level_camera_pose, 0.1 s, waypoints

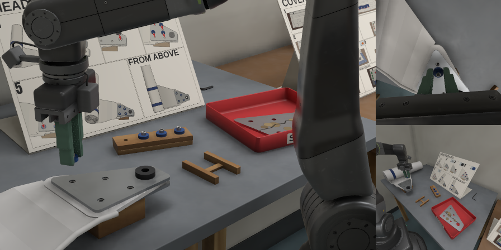R -175 425 860, 0 100 1, 28 -1 96, 20. Base. Camera 530, 0 40 92, 100 -1 0
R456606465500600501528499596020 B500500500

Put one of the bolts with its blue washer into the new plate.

R456607465500600500527500596014
